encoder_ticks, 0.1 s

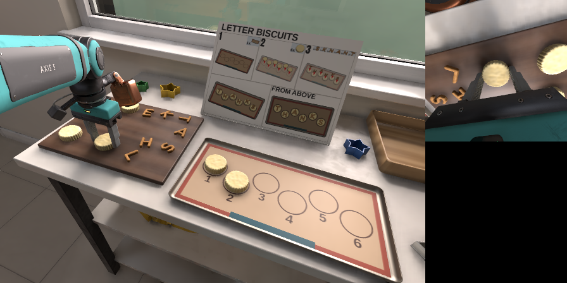R joints -26 -1 109 0 73 26, 572 249 30, -1 0 -100, 0 100 0, 56. Camera 204 -164 448, 73 21 -65, 32 -95 4
1754,2031,3286,2050,2876,2341,56

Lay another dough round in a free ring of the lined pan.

1755,2028,3271,2050,2894,2340,52
